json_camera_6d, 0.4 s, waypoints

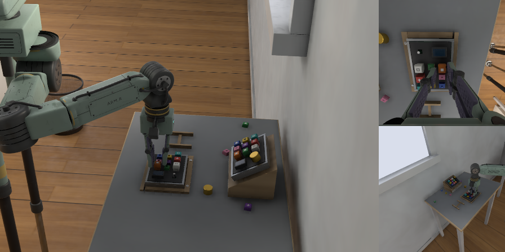R -86 88 1467, -2 85 53, -100 -6 6, 23. Base. Camera 1694, 2 -85 -52
{"arm": {"position": [-0.086, 0.088, 1.467], "rotation": [-0.078, 0.526, -0.847, -0.997, -0.055, 0.058], "gripper": 0.023}, "base": [0.000, 0.000, 0.000]}

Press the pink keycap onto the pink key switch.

{"arm": {"position": [-0.085, 0.077, 1.462], "rotation": [-0.087, 0.524, -0.847, -0.996, -0.058, 0.066], "gripper": 0.023}, "base": [0.000, 0.000, 0.000]}
